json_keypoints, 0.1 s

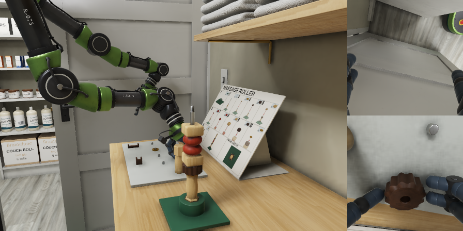R 570 -247 16, 19 8 -98, -22 97 4, 52, tips 0 -35 132, 12 34 133, -12 34 133. L 637 241 107, 0 0 -100, -100 0 0, 126, tips 0 75 145, 12 -74 147, -12 -74 147. Base. Camera 141 -995 378, 45 87 -22, 89 -46 -1
{"right": {"points": [547.4, -256.8, 133.4, 577.6, -281.8, 14.5, 561.8, -211.7, 17.4], "thumb": [0.0, -35.4, 131.9], "index": [11.5, 33.7, 133.1], "middle": [-11.5, 33.6, 133.3]}, "left": {"points": [636.9, 241.5, 227.3, 563.6, 241.6, 107.5, 709.7, 241.3, 107.2], "thumb": [0.0, 75.2, 145.4], "index": [11.5, -74.1, 146.5], "middle": [-11.5, -74.1, 146.5]}, "base": [0.0, 0.0, 0.000]}

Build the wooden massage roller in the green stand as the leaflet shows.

{"right": {"points": [547.4, -256.5, 132.7, 576.8, -278.2, 13.8, 562.4, -214.6, 16.5], "thumb": [0.0, -30.4, 128.9], "index": [11.5, 28.7, 130.1], "middle": [-11.5, 28.6, 130.3]}, "left": {"points": [636.7, 241.3, 227.3, 563.5, 241.4, 107.4, 709.6, 241.2, 107.3]}, "base": [0.0, 0.1, 0.001]}
